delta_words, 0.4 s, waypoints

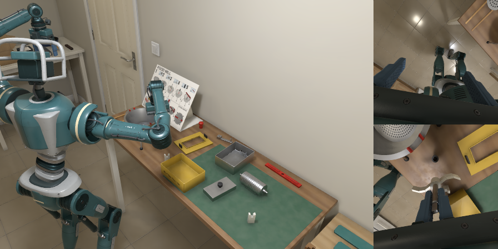R -144 826 1255, 0 100 0, 97 0 26, 11. L -737 536 1499, 0 100 0, 93 0 -36, 110. Base. Camera 1020, 0 55 83, 100 0 0

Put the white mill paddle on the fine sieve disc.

R left 25 up 57 away 73 cw 37 close 11 L right 0 B499500500
